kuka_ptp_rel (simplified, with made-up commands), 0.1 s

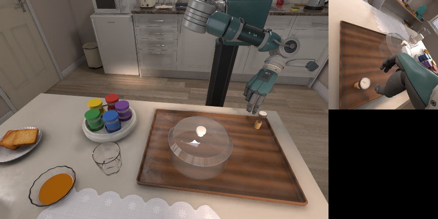R joints 100 12 -107 101 66 -96 127, 528 29 116, 0 -2 -100, 79 -61 2, 43, tips 15 18 125, 24 76 125, 6 76 125, -10 41 66, -21 39 60. Torso joints 599. Base. Camera 1086 -240 529, -76 -12 -63, -14 99 -2

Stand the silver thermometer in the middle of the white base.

PTP_REL {A1 -0.17, A2 -1.21, A3 0.35, A4 -1.10, A5 0.43, A6 -0.10, A7 -0.43}
GRIP(42.8)
